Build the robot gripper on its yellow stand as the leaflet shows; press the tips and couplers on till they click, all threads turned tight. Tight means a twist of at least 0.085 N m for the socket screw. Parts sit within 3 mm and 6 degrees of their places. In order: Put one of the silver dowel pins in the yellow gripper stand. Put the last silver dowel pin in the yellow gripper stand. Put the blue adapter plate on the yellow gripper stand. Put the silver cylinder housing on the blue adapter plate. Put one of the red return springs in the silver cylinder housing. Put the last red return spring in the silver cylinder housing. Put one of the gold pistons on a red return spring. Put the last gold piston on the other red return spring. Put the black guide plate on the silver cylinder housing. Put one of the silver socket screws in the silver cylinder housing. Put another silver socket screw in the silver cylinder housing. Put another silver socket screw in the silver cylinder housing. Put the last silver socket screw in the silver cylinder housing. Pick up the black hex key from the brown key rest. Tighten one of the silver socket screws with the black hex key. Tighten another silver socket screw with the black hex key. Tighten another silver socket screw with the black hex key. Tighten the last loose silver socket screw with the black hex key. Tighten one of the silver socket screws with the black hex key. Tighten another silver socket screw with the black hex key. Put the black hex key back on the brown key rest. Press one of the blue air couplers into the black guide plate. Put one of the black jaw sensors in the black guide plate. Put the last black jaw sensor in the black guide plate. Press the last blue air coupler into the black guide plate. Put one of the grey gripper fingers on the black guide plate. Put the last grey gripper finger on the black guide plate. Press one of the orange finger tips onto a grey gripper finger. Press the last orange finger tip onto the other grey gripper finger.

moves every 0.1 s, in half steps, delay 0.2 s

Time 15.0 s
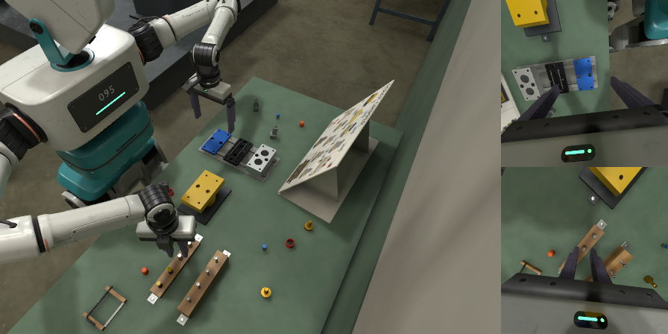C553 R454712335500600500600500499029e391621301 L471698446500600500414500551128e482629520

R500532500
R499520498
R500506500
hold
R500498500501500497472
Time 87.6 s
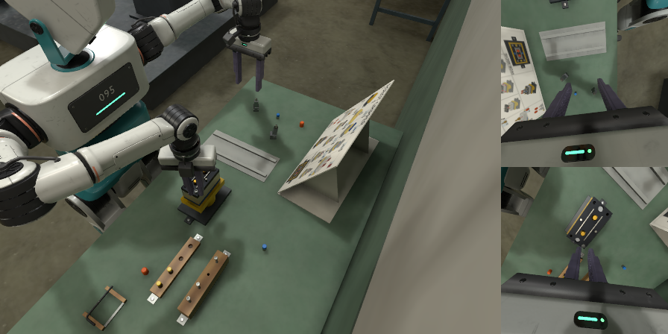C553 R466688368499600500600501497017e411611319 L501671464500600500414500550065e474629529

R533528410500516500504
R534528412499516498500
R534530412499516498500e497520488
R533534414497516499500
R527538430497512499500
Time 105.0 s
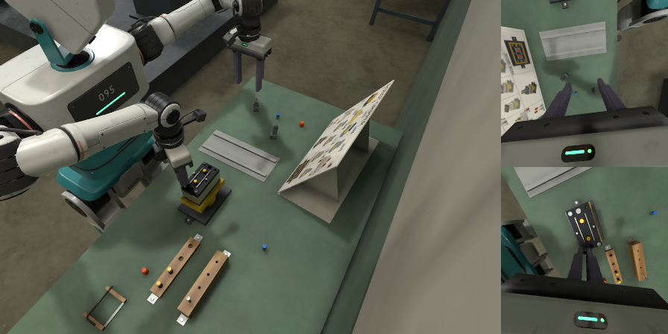C553 R455687378500600500550500413009e407600323 L501671463500600500414500550065e474629529

R500510500
R500512500
R500512500
R500510500
R500510500
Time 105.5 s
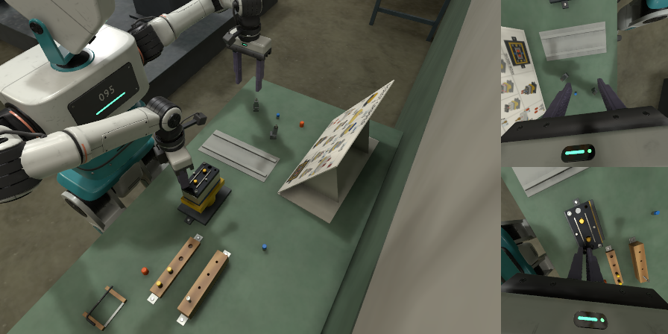C553 R455690378500600500550500413009e408601323 L501671463500600500414500550065e474629529

R500510500e502498504
R500506500
hold
hold
R500502500500500500510
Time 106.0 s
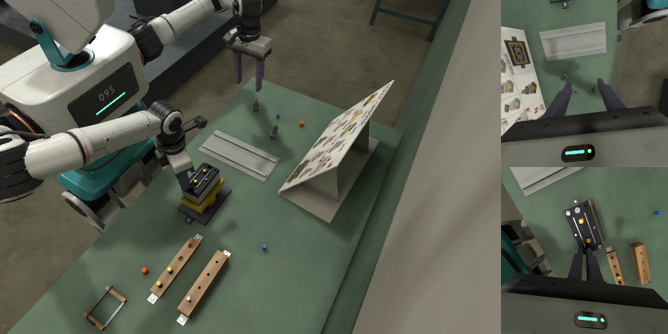C553 R455692378500600500550500413009e409601324 L501671463500600500414500550065e474629529

R500502500500500500508
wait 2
R500502500
hold
R499488498
R500464496
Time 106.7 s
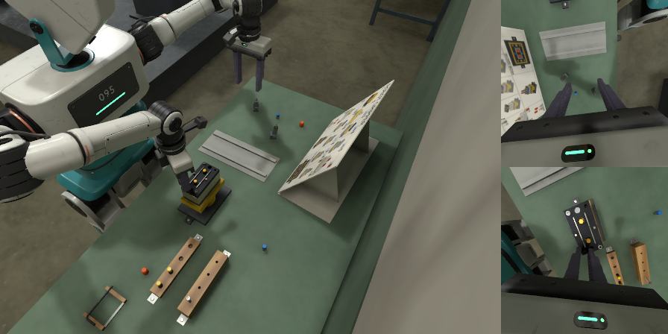C553 R455693378500600500550500413017e409601324 L501671463500600500414500550065e474629529

R504456472
R508466432
R513488404500500500503
R513510395
R513522395500500500504
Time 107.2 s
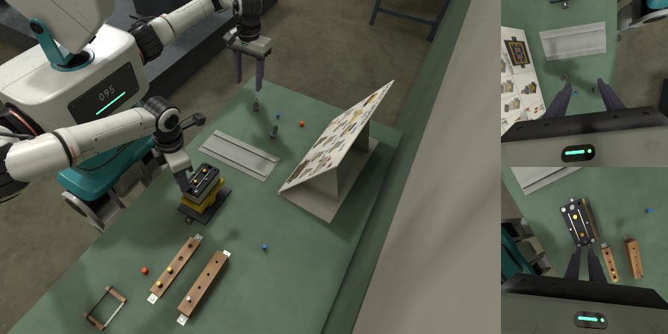C553 R456685370500600500550500413017e403600319 L501671464500600500414500550065e474629529

R512526393e469524466
R515526394498502501506
R515524394
R513524395
R513524395
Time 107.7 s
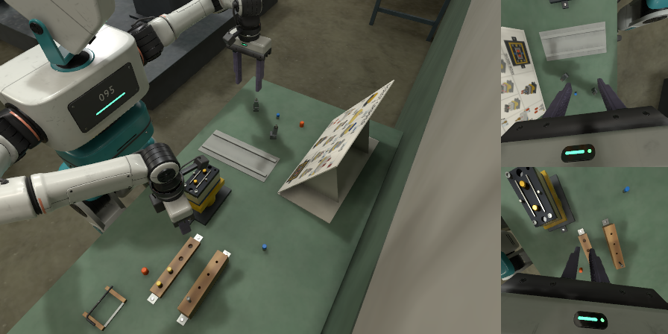C553 R460690342500600501549501413023e394607308 L501671463500600500414500550065e474629529

R513526395
R514530397
R511534414497500499503
R507540444
R504532472
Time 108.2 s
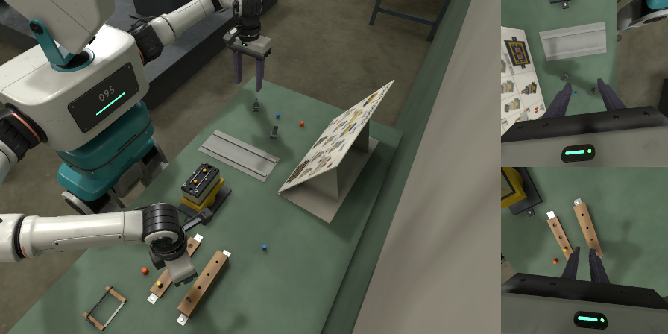C553 R464698313500600501549501413023e391616303 L501671463500600500414500550065e474629529

R502516490
hold
hold
hold
hold
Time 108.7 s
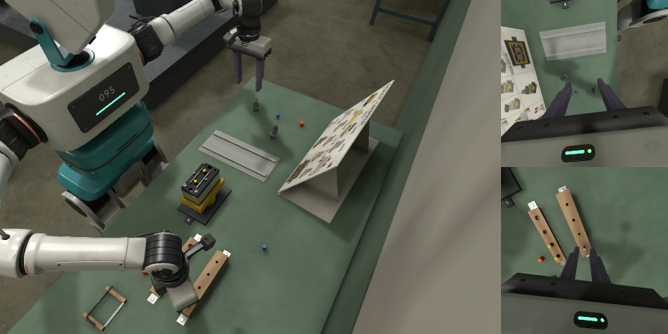C553 R465704305500600500549500413026e391620302 L501671463500600500414500550065e474629529

hold
R500510500
R500520500e503502501
R498524501
R500520500
R499514498
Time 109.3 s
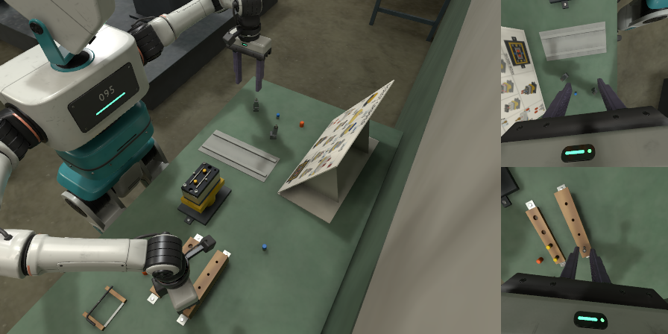C553 R465707305500600500549500413026e392620302 L501671463500600500414500550065e474629529

R500506500
hold
R500500500500500500474
hold
hold
hold
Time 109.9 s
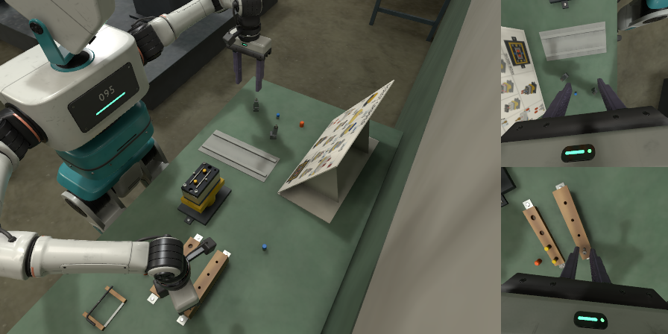C553 R465709305500600500549500413026e392621302 L501671463500600500414500550065e474629529

hold
hold
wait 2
R500478500
R500456500
R499442503
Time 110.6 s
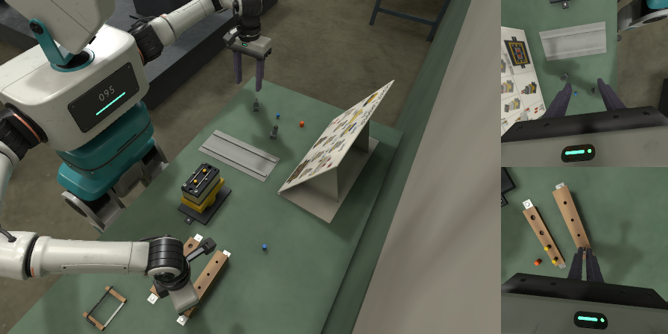C553 R464709305500600500549500413009e392621302 L501671463500600500414500550065e474629529

R501436506
R503426525
R507422549
R510434575e513458523
R511452590e521464526
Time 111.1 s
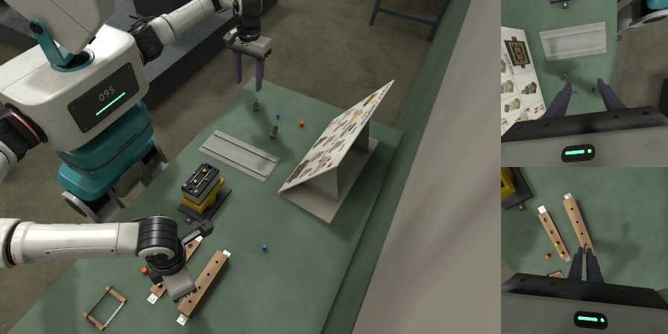C553 R465691308500600500549500413009e390615303 L501671463500600500414500550065e474629529

R513468600e526472528
R515478603e532476531
R515480603e534476535
R513480604e535478537
R513480604e536480541
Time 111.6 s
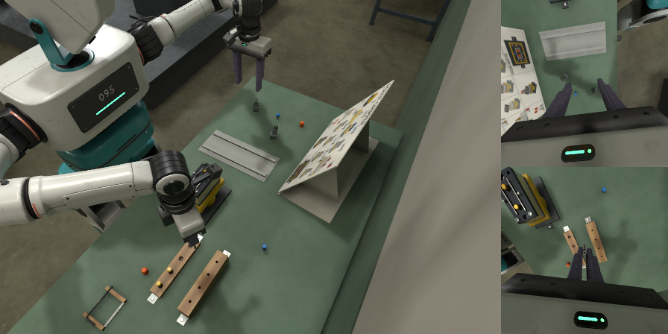C553 R468680334500600499549499413009e396606310 L501671463500600500414500550065e474629529

R515482603e539480546
R515482603e539482550
R515480603502500499500e538484553
R513480604e538484558
R513482604e537486562
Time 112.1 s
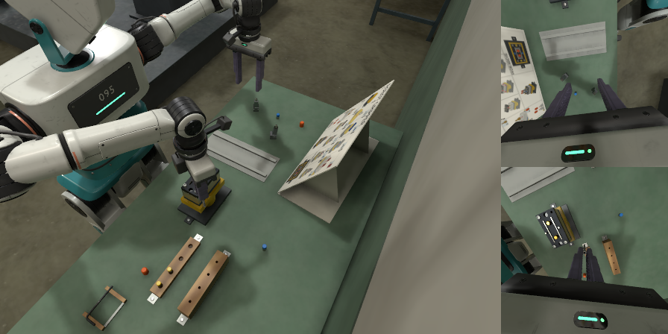C553 R472675362500600499549499413009e407600323 L501671463500600500414500550065e474629529

R515488603e537492566
R512496598e536498565
R509514571e527504545
R506530541e520510524
R503524516e510510507
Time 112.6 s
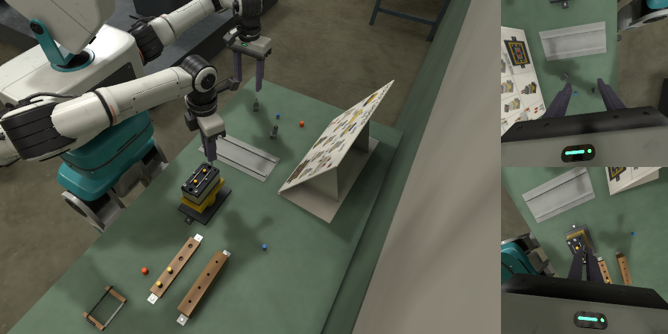C553 R475672390500600499549499413009e417597340 L501671463500600500414500550065e474629529

Re502504499
hold
hold
R502502499
R503506497501500502500
R501510497
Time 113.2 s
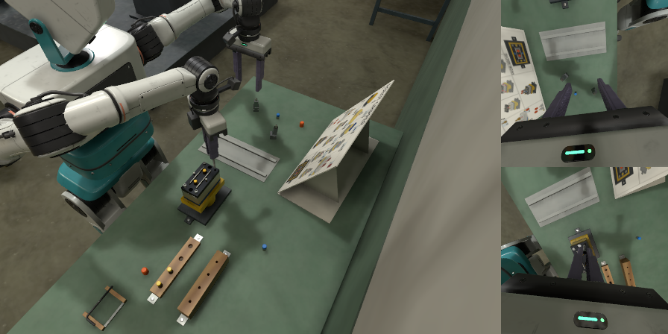C553 R476676393500600500549500413009e420599343 L501671463500600500414500550065e474629529

R501510497
R499510498
R500512500
R500512500
R500512500
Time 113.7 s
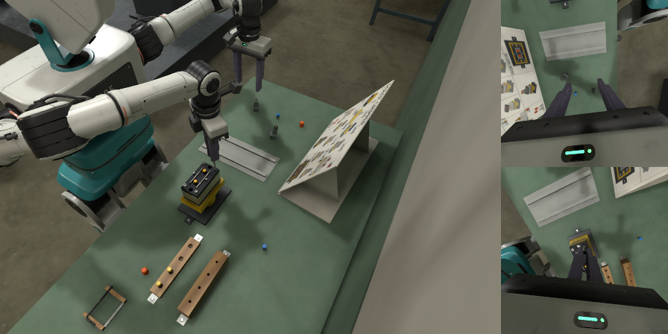C553 R476678393499600500549501413009e421600343 L501671463500600500414500550065e474629529

R500510500
R498510501502500499500
R498512501
R500512500
R502510499
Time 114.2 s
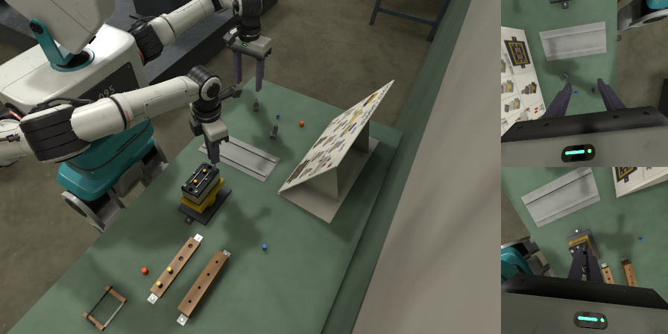C553 R476681393500600501549501413009e421601342 L501671463500600500414500550065e474629529

R500510500
R500510500
R500512500
R500512500
R500510500
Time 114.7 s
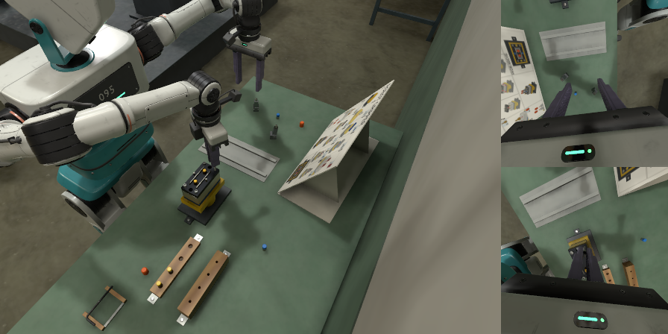C553 R476684393500600501549501413009e422602342 L501671463500600500414500550065e474629529

R500510500
R500512500
R500512500
R500510500
R500510500
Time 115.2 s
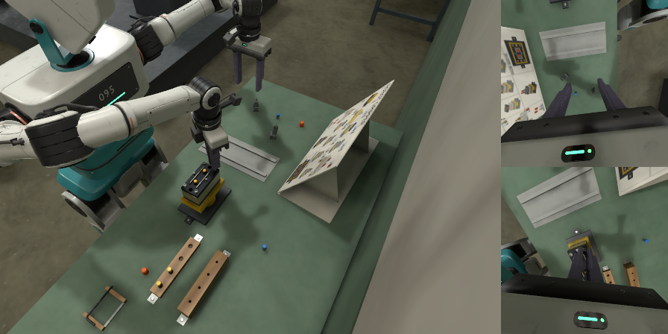C553 R476688393500600501549501413009e422604342 L501671463500600500414500550065e474629529

R500510500
R500512500
R500512500
R500510500
R500510500
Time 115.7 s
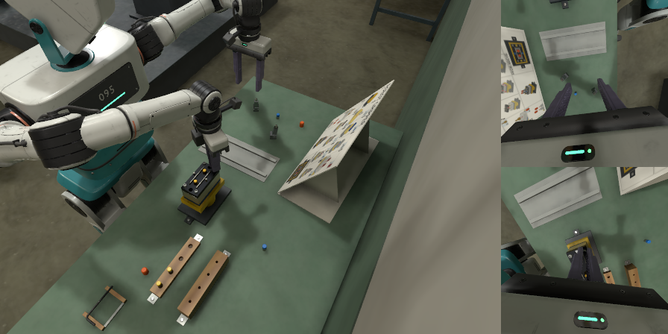C553 R476690393500600501549501413009e423605342 L501671463500600500414500550065e474629529

R500508500
R500504500
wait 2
R500502500500500500510
R500502500500500500508
hold
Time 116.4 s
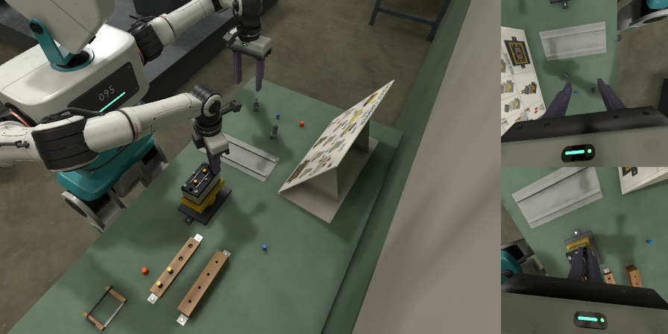C553 R476693393500600501549501413009e424606342 L501671463500600500414500550065e474629529

hold
R500488500 L497492493
R499464498500502500500 L492480482
R488448484500514500500 L482480460e519472474
R466446460500534500500e458454471 L469494433e528464461
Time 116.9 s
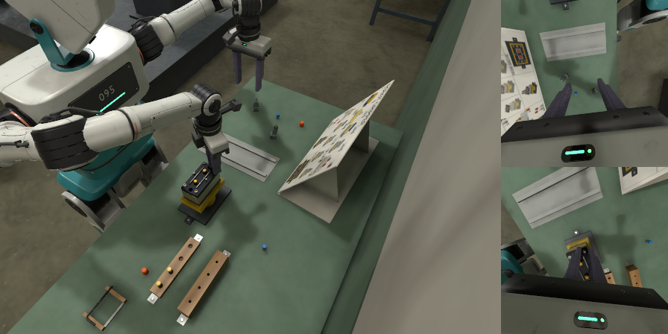C553 R476691393500600501549501413017e423606342 L500670462500600500414500550065e475629529

R450462439500552500500e444452455 L462506414500500500497
R440492427501564502500e437462445 L458514409
R435518422499568503500 L458518409498500501496
R435528422499568503500 L458518409
R436530424501568502503 L458516409
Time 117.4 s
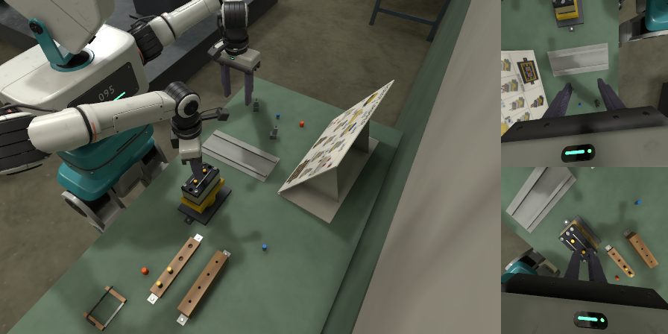C553 R465683378500600501508501400017e411595332 L491670442500600501414500550064e483620517

R435532422501568502500 L460516408e527472415
R435532422498568501500 L460518408e522472409
R435532422498568501500e434500458 L458516409
R436530424499568503500e431526441 L459516411498502501496
R433532423499568503500e425552429 L458518409
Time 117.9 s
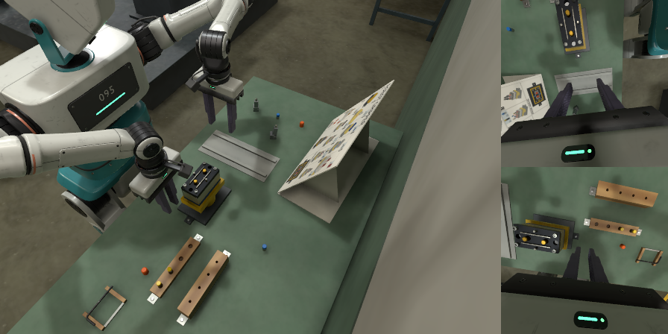C553 R447691357501600501446501416020e393591319 L480675418500600501414500550061e491613494

R435532422499570503500e418566428 L458518409497500499495
R435532422498570501500e411574435 L459516411
R435532422498568501500e405582447 L462518412
R435532422499568503500e399588458 L462520412
R435532422499568503500e397592473 L466524426
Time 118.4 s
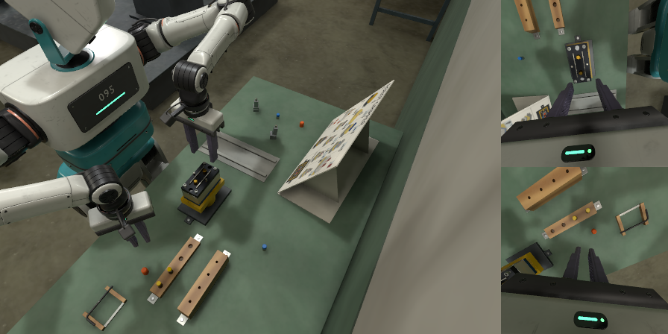C553 R429700336501600501406501466020e371605301 L468680393500600500414500551056e492609467

R435532422498568501500e396582489 L477530449
R436534424498568501500e407570503 L488526475
R439536425498566501500e411564512 L496512491
R449540438498554501500 L499502498500500500500
R465542459498534501500
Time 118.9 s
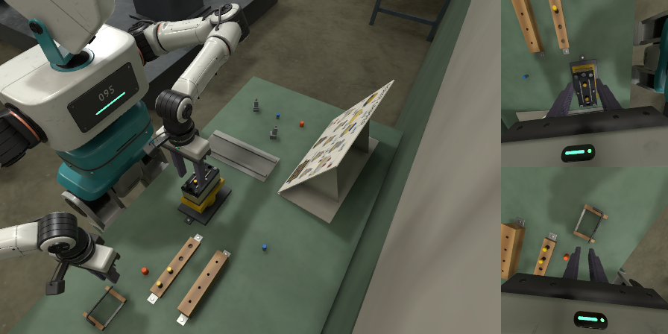C553 R412709315501600501405500530020e342629295 L462686379500600500414500551056e489611448

R484534479498516501500
R495516494499506503500
hold
R502498499
hold
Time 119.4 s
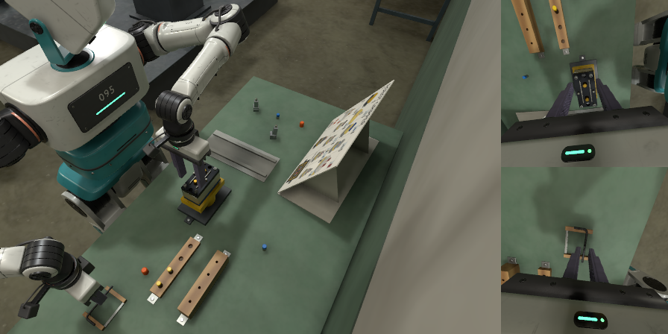C553 R405717307500600500414500551020e332636297 L462686378500600500414500551056e489611448

R502506499 L502508499
R501518502 L502522499
R501526502 L500532500
R500528500 L500532500
R498522501 L500524500
R498510501
